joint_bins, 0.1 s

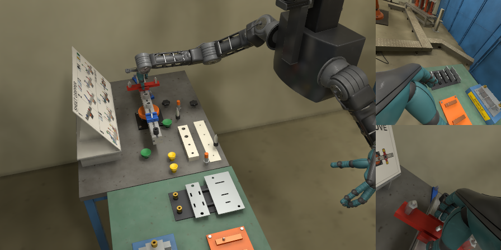R joints 40 40 -21 67 6 -105 93, 567 -580 144, -2 -2 -100, -21 -98 2, 48, tips 15 15 124, 23 78 125, 6 79 125, -10 40 66. L joints -21 37 74 135 66 -96 76, 327 542 403, 64 -45 -62, -40 -89 24, 96, tips 15 12 123, 21 -106 124, 4 -106 125, -13 -107 122. Torso joints 409. Base. Camera 983 964 1202, -30 -69 -65, -91 42 -3

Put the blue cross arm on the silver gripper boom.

126 132 130 135 130 127 122 127 128 128 128 128 128 128 128 128 128 128 128 128 128 128 128 128 128 128 128 255 128 128 128 128 128 128 128 128 128 128 128 128 128 128 128 128
